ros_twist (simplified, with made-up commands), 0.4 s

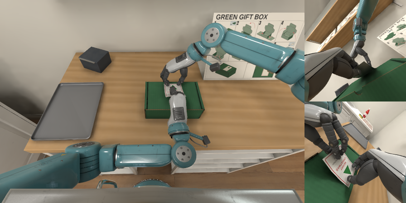R 519 -89 100, 0 0 -100, 4 100 0, 30, tips 15 24 125, 21 69 125, 4 70 125. L 443 -87 112, 87 1 -50, -49 -12 -86, 0, tips 15 -40 124, 21 -51 126, 4 -53 125. Base. Head 0 54. Camera 128 0 510, 58 0 -81, 0 -100 0

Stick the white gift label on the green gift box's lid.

right_twist: {linear: {x: -0.006, y: 0.000, z: -0.034}, angular: {x: 0.00, y: 0.02, z: 0.02}}
right_gripper: {position: 0.030}
right_thumb: {thumb_x: 0.000, thumb_y: 0.000, thumb_z: 0.000}
right_index: {index_x: 0.000, index_y: 0.000, index_z: 0.000}
right_middle: {middle_x: 0.000, middle_y: 0.000, middle_z: 0.000}
left_twist: {linear: {x: 0.000, y: 0.002, z: 0.001}, angular: {x: 0.00, y: 0.00, z: 0.00}}
left_gripper: {position: 0.000}
left_thumb: {thumb_x: 0.000, thumb_y: 0.000, thumb_z: 0.000}
left_index: {index_x: 0.000, index_y: 0.000, index_z: 0.000}
left_middle: {middle_x: 0.000, middle_y: 0.000, middle_z: 0.000}
cmd_vel: {linear: {x: 0.000, y: 0.000}, angular: {z: 0.000}}
head: {pan: 0.00, tilt: 0.00}
